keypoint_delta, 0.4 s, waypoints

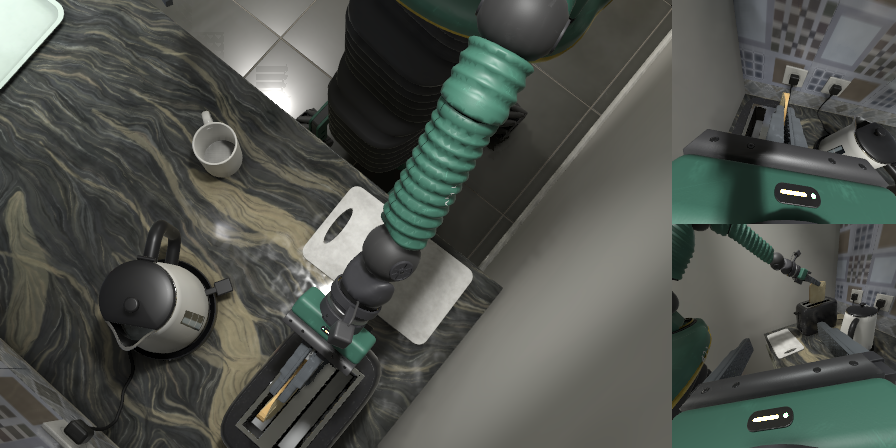R -197 999 573, 52 21 -83, -84 -5 -54, 110. L -72 1050 -17, -54 56 -63, -76 0 65, 5. Base. Camera 1359, 0 98 20, 100 0 0

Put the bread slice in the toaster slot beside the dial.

R500500500500500500500500500 L498532501496501503503501497 B500500500
